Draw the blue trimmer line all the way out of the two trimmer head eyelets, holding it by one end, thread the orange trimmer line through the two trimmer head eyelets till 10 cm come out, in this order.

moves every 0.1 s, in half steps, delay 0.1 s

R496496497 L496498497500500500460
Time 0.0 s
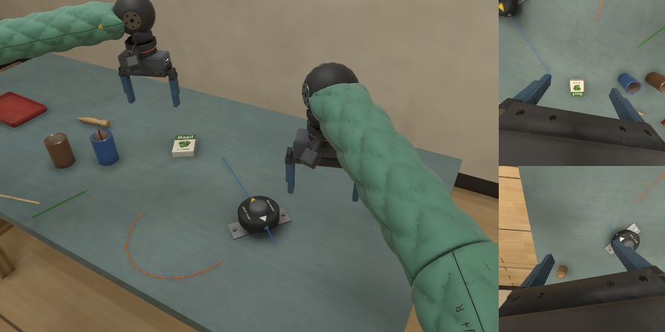C538 R528633397500600500403500524110e545591272 L434624477500600500403500524110e310587457

L502502499500498500460
L511508504500494500460
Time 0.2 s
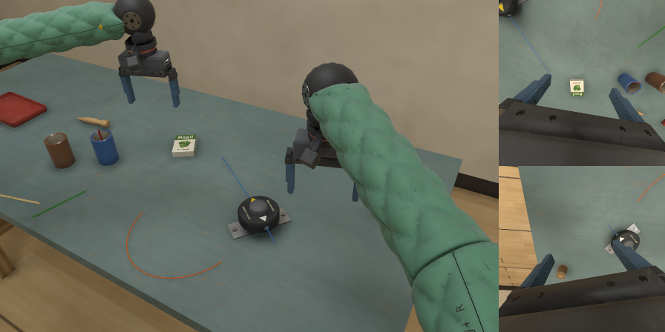C538 R527633397500600500403500524110e545591272 L434625477500600500403500524104e310587457

L527522509500488500460
R499498498 L542538513500482500460
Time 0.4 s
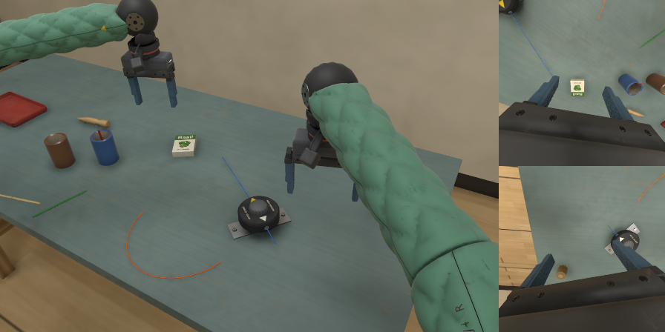C538 R527633397500600500403500524110e545591272 L436626478500600500402500521072e311587457

L555550518500476500466
L564556522502472499500
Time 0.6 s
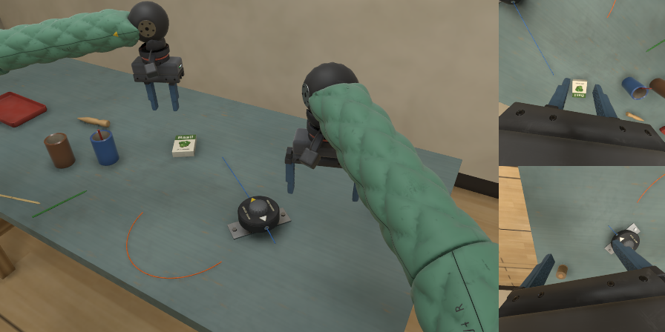C538 R528633397500600500403500524110e545591272 L444633481499600499401499511030e320591457

L566562521502472499500
L565568519502472499500
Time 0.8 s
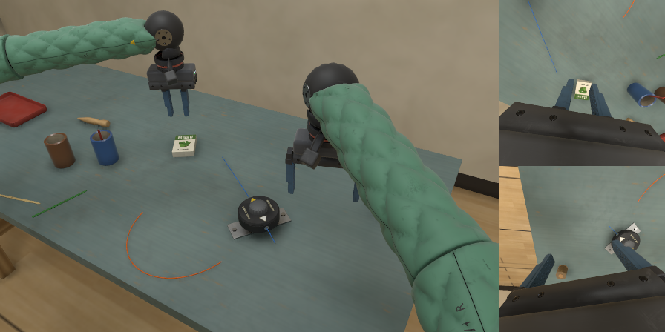C538 R528633397500600500403500524110e545591272 L451640483499600500400499500030e327594457

L558570519501474497500
L555576518501474497500e573546495
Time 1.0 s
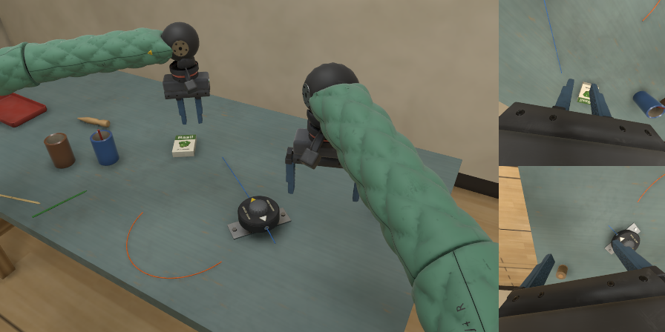C538 R528633397500600500403500524110e545591272 L458648485499600500400499490030e334598457

L551580518502474499500e574546493
L545584516502476499500
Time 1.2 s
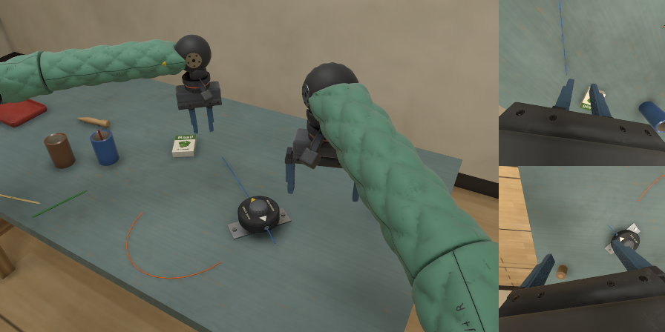C538 R528633397500600500403500524110e544591272 L464657487499600500402499480030e341602456

L537580513502480499500
L532574511502482499500
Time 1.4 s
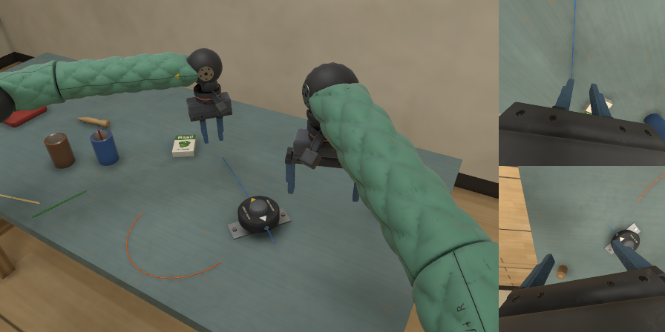C538 R528633397500600500403500524110e545591272 L468666489499600500404499473030e345607456

L526558507501486497500
L515534504501492497500
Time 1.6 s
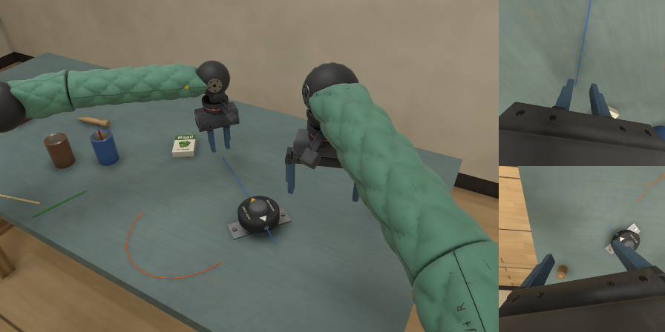C538 R528633397500600500403500524110e544591272 L471672490499600500405499468030e348609456

L505516502500494500500
hold
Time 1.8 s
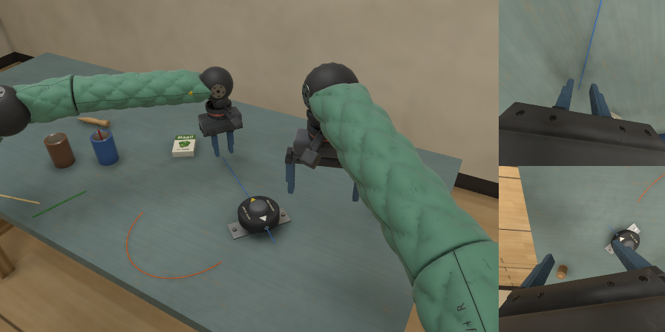C538 R528633397500600500403500524110e544591272 L473675490500600500406500466030e350612456

hold
hold
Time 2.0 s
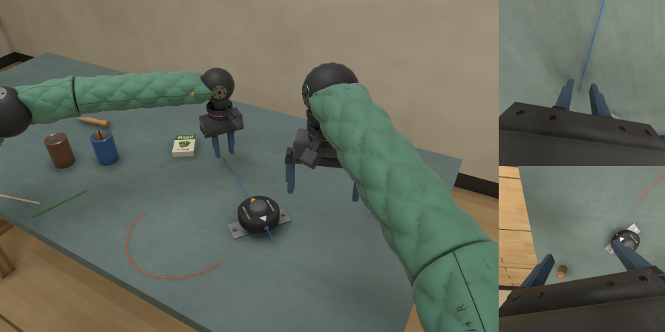C538 R528633397500600500403500524110e544591272 L473676490500600500406500465030e350613456

hold
hold
L496494497
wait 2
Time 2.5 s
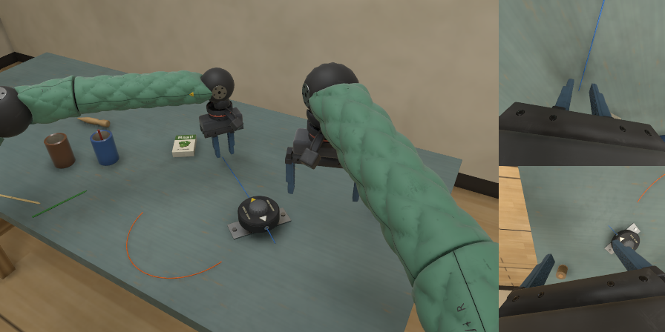C538 R528633397500600500403500524110e545591272 L473675490500600500406500465030e350612456

L496496497
hold
L497498499500500500485
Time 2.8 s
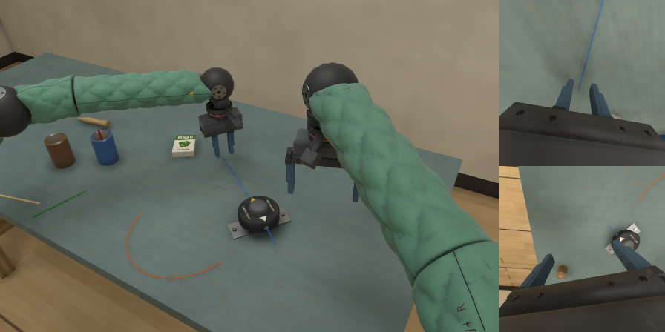C538 R528633397500600500403500524110e545591272 L473675490500600500406500465030e350612456

L497506499
L496514497
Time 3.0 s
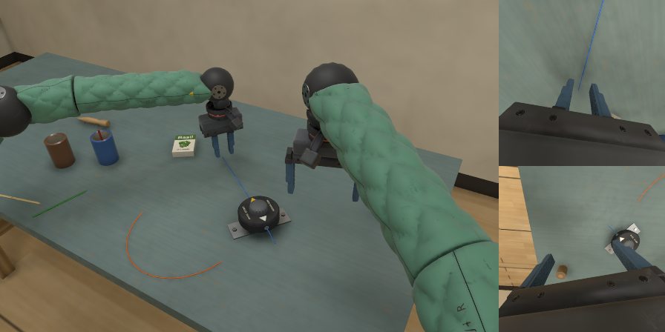C538 R528633397500600500403500524110e545591272 L473676490500600500406500465027e350613456

L498524496
L498532496501500497500
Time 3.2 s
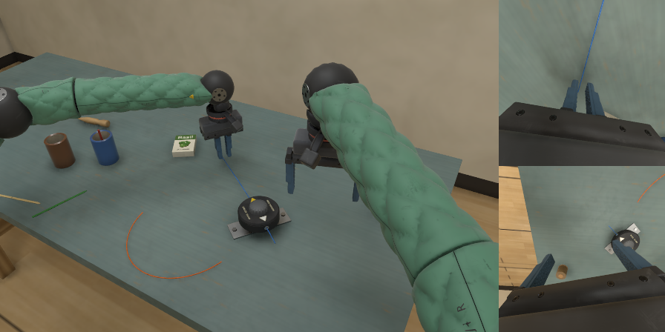C538 R528633397500600500403500524110e544591272 L473679490500600500406499465015e350614456

L499528498
L497518499
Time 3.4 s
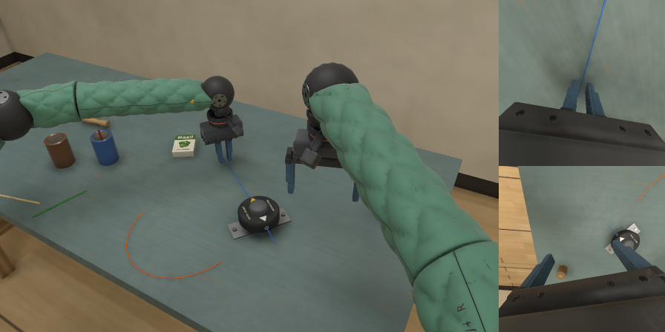C538 R528633397500600500403500524110e544591272 L473682490501600500406500465015e350616456

hold
L496500497
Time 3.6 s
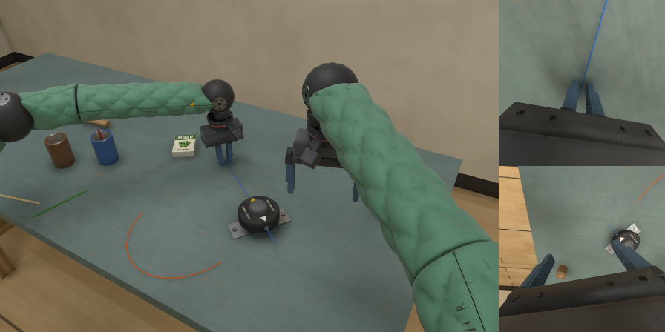C538 R528633397500600500403500524110e545591272 L473684490501600500406500465015e350617456

hold
hold
L497496499500500500485
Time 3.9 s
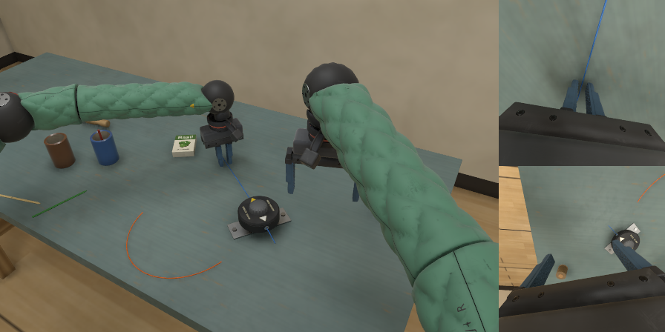C538 R528633397500600500403500524110e545591272 L473684490501600500406501465015e350617457

hold
hold
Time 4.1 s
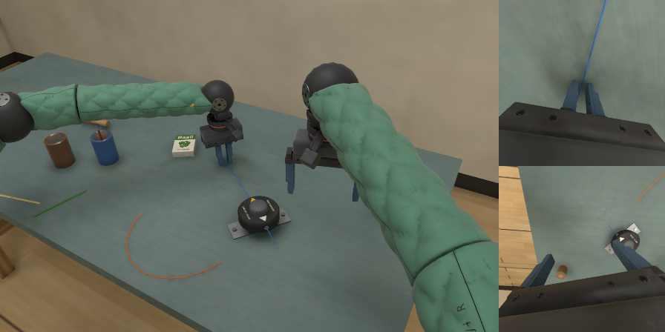C538 R528633397500600500403500524110e545591272 L473684490500600500406500465005e350617457

hold
hold
